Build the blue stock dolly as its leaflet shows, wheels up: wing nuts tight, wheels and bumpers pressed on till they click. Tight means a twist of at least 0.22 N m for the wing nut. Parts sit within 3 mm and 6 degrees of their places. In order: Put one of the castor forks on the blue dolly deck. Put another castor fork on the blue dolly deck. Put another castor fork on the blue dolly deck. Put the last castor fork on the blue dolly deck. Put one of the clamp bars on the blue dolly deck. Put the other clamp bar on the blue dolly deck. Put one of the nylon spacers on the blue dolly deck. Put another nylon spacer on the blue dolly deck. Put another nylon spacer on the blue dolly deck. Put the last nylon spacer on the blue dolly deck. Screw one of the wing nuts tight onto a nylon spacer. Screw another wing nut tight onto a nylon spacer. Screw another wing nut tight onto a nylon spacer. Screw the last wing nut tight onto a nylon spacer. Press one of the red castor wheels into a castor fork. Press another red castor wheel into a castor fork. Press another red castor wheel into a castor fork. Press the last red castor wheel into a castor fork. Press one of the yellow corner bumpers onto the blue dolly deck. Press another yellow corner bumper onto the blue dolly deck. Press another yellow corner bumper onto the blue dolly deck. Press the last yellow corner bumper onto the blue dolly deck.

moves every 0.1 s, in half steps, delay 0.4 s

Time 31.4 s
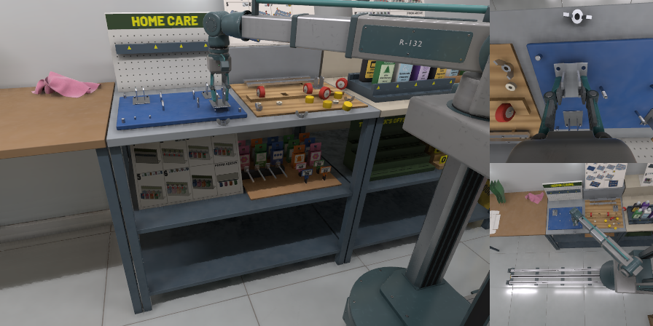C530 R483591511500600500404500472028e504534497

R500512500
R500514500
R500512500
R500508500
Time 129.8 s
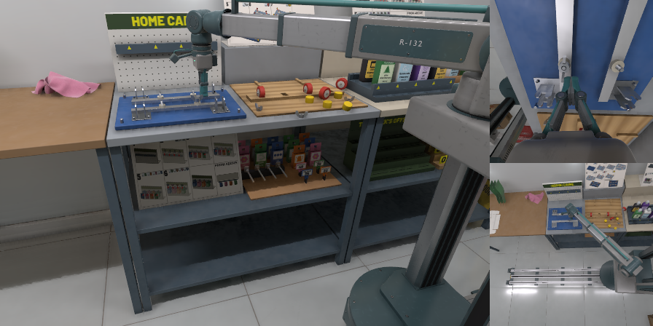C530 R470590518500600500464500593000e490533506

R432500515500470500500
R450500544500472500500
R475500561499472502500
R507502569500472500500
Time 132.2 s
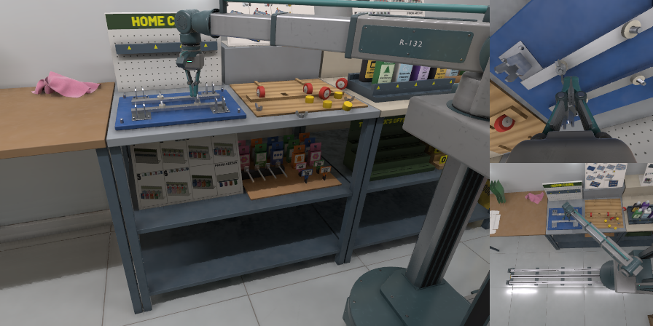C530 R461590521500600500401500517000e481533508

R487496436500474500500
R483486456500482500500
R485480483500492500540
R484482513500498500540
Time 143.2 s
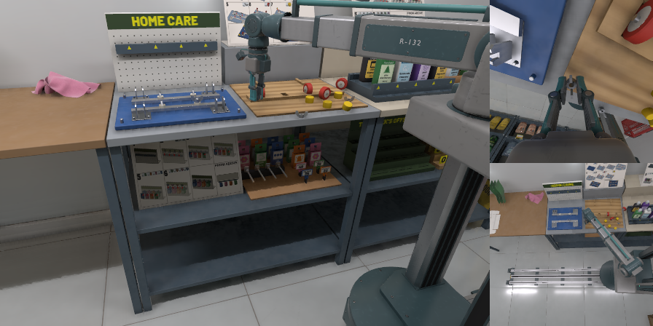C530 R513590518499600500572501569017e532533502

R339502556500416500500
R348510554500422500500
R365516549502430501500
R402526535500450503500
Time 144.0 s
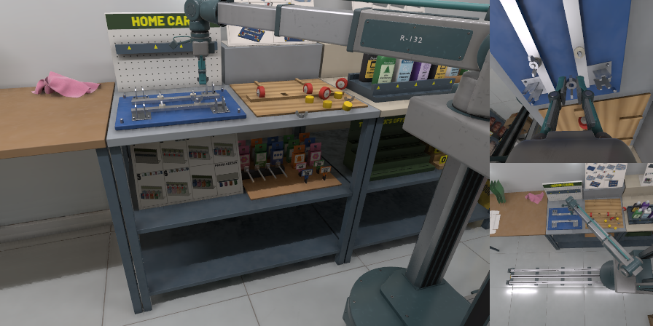C530 R464583535501600500486500599017e484527521

hold
hold
hold
R500502500
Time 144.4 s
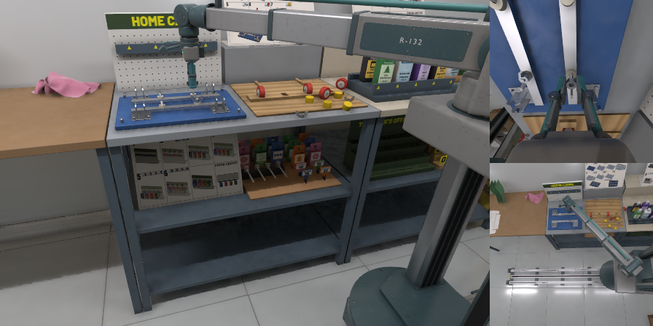C530 R456587538500600500473500596017e477531524

R501508498
R503512500
R503514500
R500514500
R500514500
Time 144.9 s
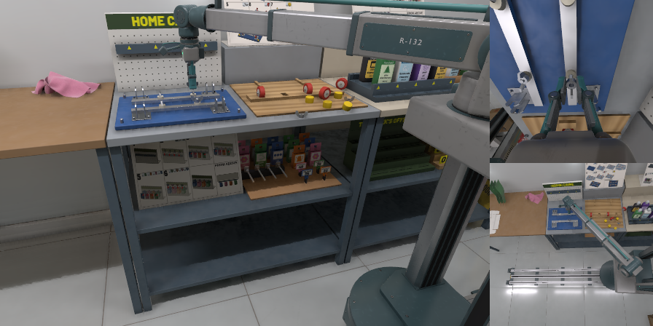C530 R456588538500600500473500596017e477531524

R500514500
R500514500
R500514500
R500514500
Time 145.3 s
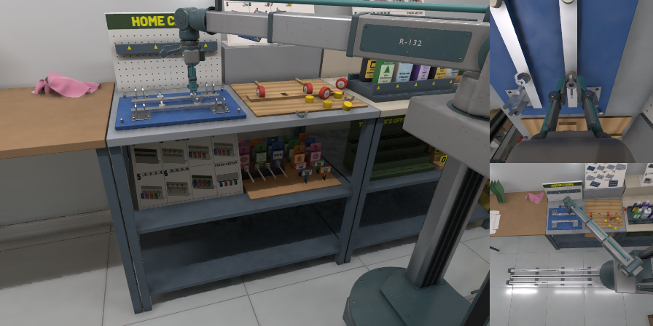C530 R457590538500600500473500596017e477533524

R500516500
R500500500
hold
hold
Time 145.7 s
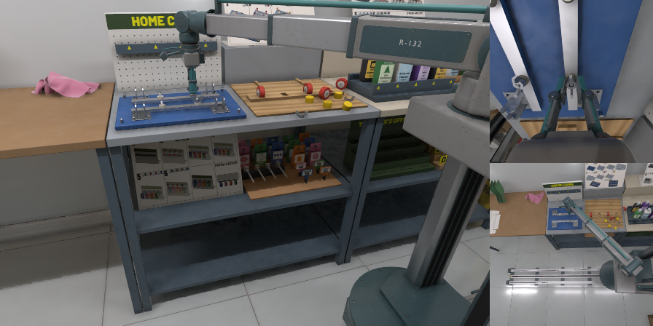C530 R457592538500600500473500596017e477535523

hold
hold
hold
R502502501500550500500
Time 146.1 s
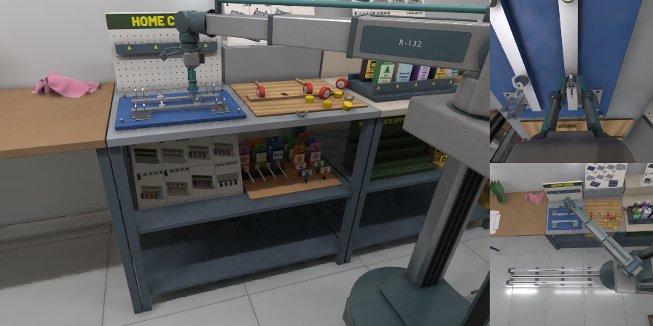C530 R457592538500600500473500596017e477535523

R500504500500600500500
R500504500500638500500
R500504500500650500500
R500504500500654500500
R501504498500648500500
R501504498500608500500
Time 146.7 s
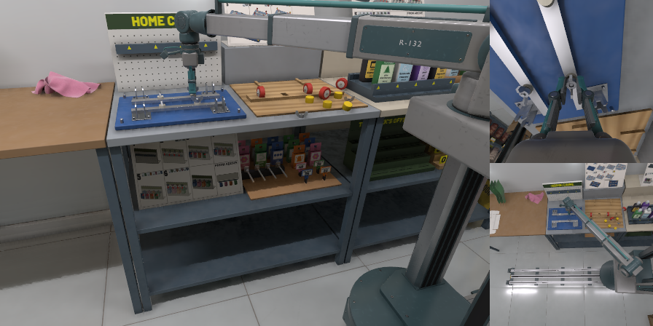C530 R457592538500600500505500600017e477535523

hold
hold
hold
hold
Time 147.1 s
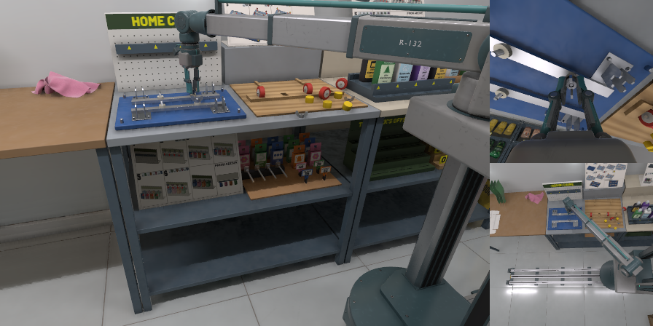C530 R457592538500600500579500562017e477535523

hold
R500500500
hold
hold
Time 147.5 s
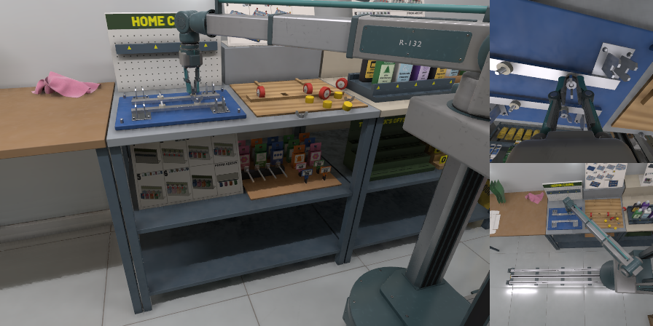C530 R457592538500600500588500548017e477535523

hold
R500500500500500500515
R500500500500500500513
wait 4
R500494500
R498476499
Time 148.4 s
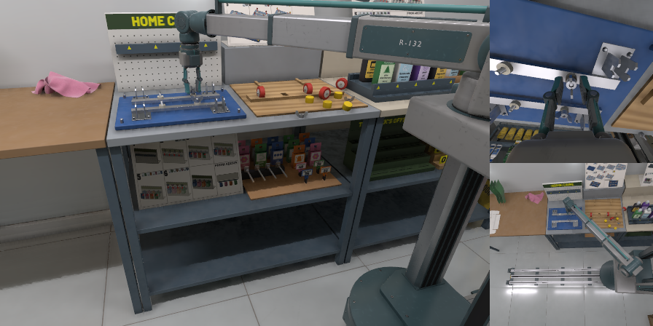C530 R457592538500600500588500548030e477535523

R494464495498500499470
R483468489
R472484483
R466496481500500500500
R468506482
R479514488
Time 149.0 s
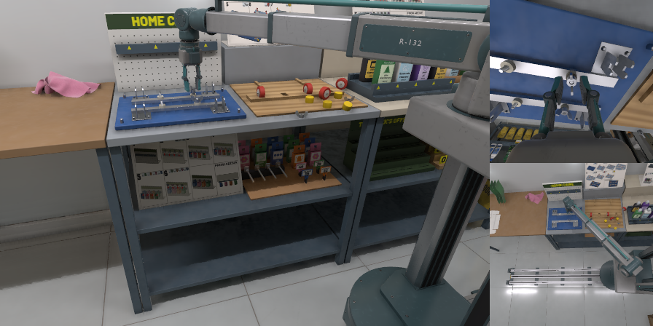C530 R457589538500600500588500548030e477533523

R488520496
R496516499
R498512509500496500500
R500506533500488500500
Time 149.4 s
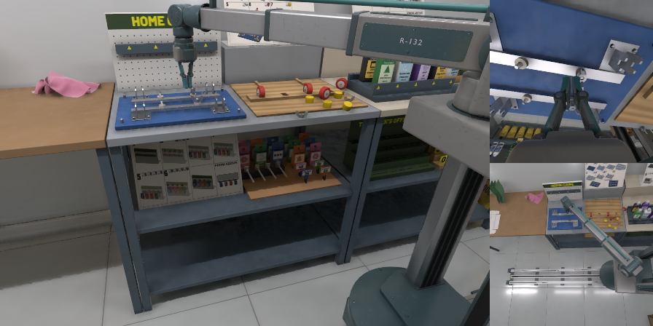C530 R452587535500600500588500548000e472531521

R505504555500480500500
R523500561500474500500
R544500547500472500500
R561500520500470500500
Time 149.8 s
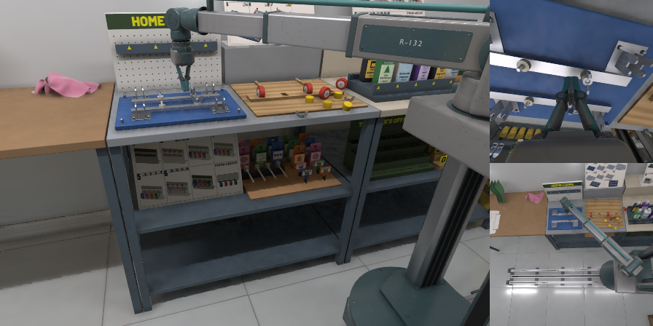C530 R450590534500600500587500549000e471533521

R568500495500470500500
R558500465500470500500
R537500443500470500500
R509500431500470500500
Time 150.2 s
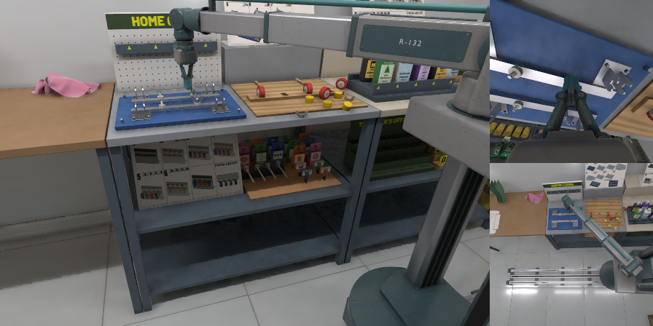C530 R453590543500600500580500559000e473534528

R479500436500470500500
R452500455500470500500
R435500479500470500500
R432500512500470500500
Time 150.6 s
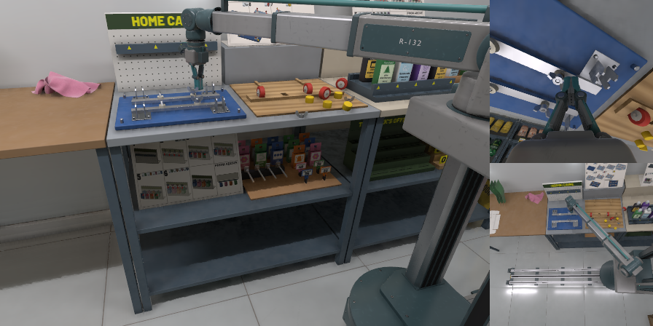C530 R463590540500600500569500572000e483534525

R442500541500472500500
R465500561500472500500
R497500566500472500500
R530500559500470500500
